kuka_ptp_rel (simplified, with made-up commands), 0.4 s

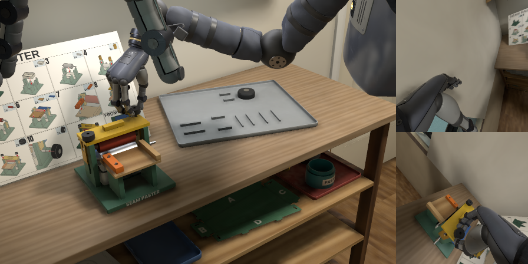R joints 28 23 -13 89 53 -85 -41, 564 -198 157, 0 0 -100, 54 84 0, 20, tips 15 26 124, 23 61 126, 7 61 124, -10 43 56, -22 42 51. L joints 10 83 36 112 88 -101 18, 397 464 515, 0 0 -100, -100 0 0, 96, tips 15 12 123, 21 -106 124, 4 -106 125, -13 -107 122, -28 -104 102. Torso joints 811. Base. Camera 282 738 619, 12 -87 -48, -99 -12 -4

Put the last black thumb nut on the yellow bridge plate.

R: PTP_REL {A1 -0.10, A2 -0.07, A3 -0.07, A4 -0.37, A5 -0.05, A6 0.34, A7 -0.28}
R: GRIP(5.3)
R: SET_thumb({thumb_x -1.1, thumb_y 0.3, thumb_z -0.2})
L: PTP_REL {A1 -0.03, A2 0.14, A3 -0.13, A4 -0.05, A5 0.06, A6 0.17, A7 0.04}
